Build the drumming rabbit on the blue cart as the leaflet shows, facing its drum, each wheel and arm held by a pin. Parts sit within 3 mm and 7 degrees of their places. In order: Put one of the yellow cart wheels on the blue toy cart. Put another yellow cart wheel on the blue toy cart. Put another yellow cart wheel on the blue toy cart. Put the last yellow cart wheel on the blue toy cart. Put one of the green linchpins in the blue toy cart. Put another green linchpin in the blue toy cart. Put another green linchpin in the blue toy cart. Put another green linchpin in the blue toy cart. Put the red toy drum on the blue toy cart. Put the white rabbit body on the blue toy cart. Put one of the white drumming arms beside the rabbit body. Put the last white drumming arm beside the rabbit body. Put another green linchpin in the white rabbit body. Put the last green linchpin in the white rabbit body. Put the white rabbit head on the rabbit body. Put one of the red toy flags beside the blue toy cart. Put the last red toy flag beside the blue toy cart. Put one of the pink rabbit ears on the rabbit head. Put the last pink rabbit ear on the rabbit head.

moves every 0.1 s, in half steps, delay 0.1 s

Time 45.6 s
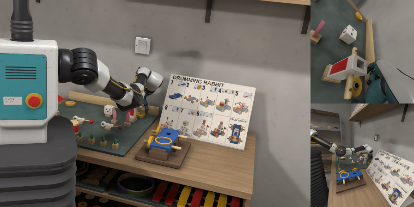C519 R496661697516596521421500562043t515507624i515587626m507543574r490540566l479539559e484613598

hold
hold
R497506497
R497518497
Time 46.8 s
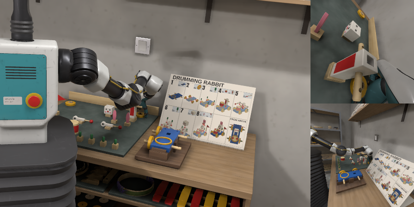C519 R496666697516597520421500562043t515507624i515587626m507543574r490540566l479539559e482612600

Rt500504500i500496500
Rt500501500i500499500
Rt500508500i500493500m500500499r500500499
Rt500504500i500496500m499500500r500500501
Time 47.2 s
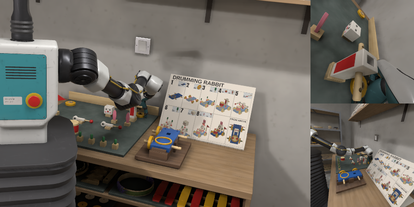C519 R496666697516597520421500562040t515509624i515585626m507543574r490540566l479539559e482612600

Rt500504500i500496500
Rt500503500i500495500m500500501r500500501
Rt500498500
Rt500504500r500500499
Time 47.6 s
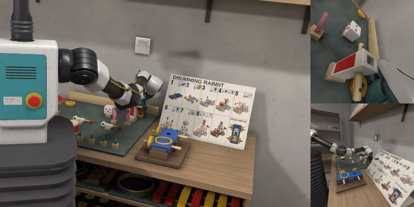C519 R496666697516597520421500562034t515513625i515580626m506543574r490540566l479539559e482612600

Rt500513499i501489499m500500497r500500497l500501498
Rt501522497i502483497l501500497
Ri502482497m500500497r500500497l501501497
Rt501522496i502478496m500500497r500500497l501501498
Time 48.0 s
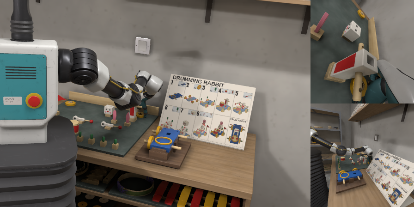C519 R496666697516597520421500562032t515514625i515579626m506544572r490540564l479539557e482612600

Rm500500497r500500497l501501498
Rt501521497i502479496m500500497r500500497l500500498
Rt501520497i502480496m500500497r500500497l500500498
Rt501519497i502481497m500500497l500500498
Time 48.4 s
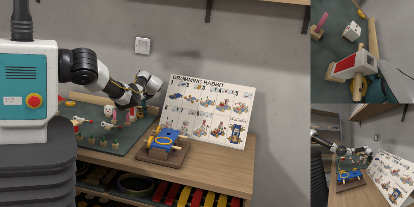C519 R496666697516597520421500562032t515514625i515578626m506544568r490540560l479540554e482613600

Rt501518497i502482497m500500497r500501497l500501498
Rt501517497i502483497m500500497l500501498
R498488495t501516498i502484498
R498462495m500501498r500501499l500501499
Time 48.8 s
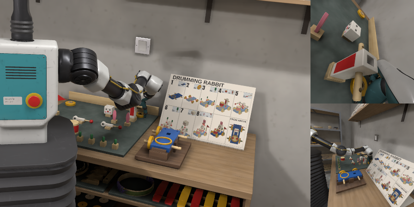C519 R496666697516597520421500562032t515514624i515578626m506544564r490541557l478541552e483613599

R499432496
R499400497
R498390493497502503500i501484497r499501499
R498394489492508512500
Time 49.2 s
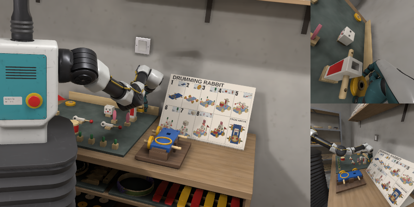C519 R496653697516597520421500562032t515514624i515578626m506545563r490542557l478542551e486611598

R498416482486514521500
R498450476480518527500t501518497r500501499
R499474474479520529500
R499486474478520531500i502483497
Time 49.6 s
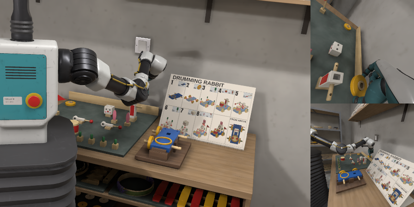C519 R496639693504599509428497569032t515514624i514578625m506545563r490543556l478542551e490606599

R497486473478520531500
R497486471477522530500
R497486471477522528500
R497488471479520529500
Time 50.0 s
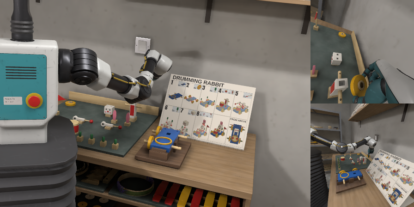C519 R495637688484599495440494580032t515514624i514578625m506545563r490543556l478542551e493603598

R497488471478520531500
R499488472478522531500
R497488471478522531500
R497488471479520529500
